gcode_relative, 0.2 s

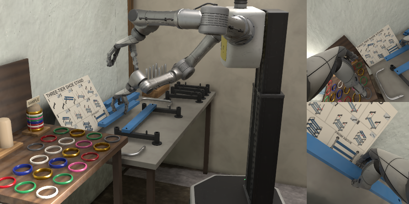R 684 -96 67, 0 0 -100, 95 -31 0, 39, tips 14 22 134, 26 77 135, 7 77 135, -11 47 60. L 595 322 433, 7 -2 -100, -97 25 -7, 104, tips 9 10 133, 25 -112 135, 6 -113 135, -11 -113 131. Base. Camera 356 2009 809, 6 -95 -31, -100 -7 0

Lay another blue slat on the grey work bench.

T1 G91 G1 X-29.6 Y9.5 Z25.7 A0.0 B-0.1 C0.5 S24.8
